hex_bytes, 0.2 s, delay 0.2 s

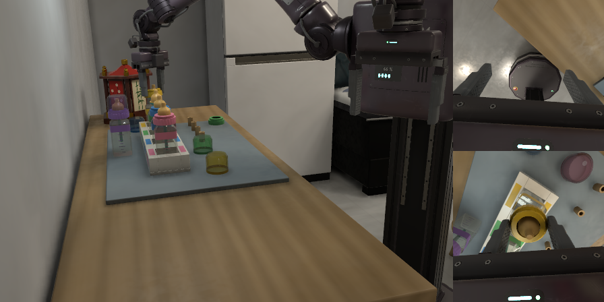R -237 221 1354, 0 100 0, 64 0 77, 56. L 254 153 670, 0 100 0, -77 0 64, 110. Base. Camera 384, -1 30 95, 100 3 0

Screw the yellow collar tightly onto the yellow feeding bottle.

8097FC80D7F97EBC6B8C3808806804800800800000800800800
